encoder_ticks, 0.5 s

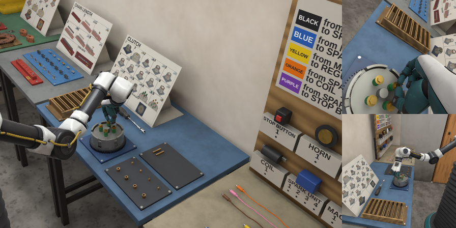R joints 39 19 72 42 -91 -48, 575 -316 954, -5 -6 -100, 68 73 -8, 0, tips 17 35 106, 19 56 107, 7 43 67, -9 40 60, -21 40 54. Torso joints 432. Base. Camera -544 -845 1852, 80 20 -57, 28 -96 7
2492,2267,2865,2520,1017,1496,0,17,35,106,19,56,107,7,43,67,-9,40,60,-21,40,54,432,0,0,2048

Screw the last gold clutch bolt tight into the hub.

2380,2146,3014,2037,1111,2222,0,20,45,101,21,47,103,7,44,65,-10,42,57,-21,41,53,432,0,0,2048
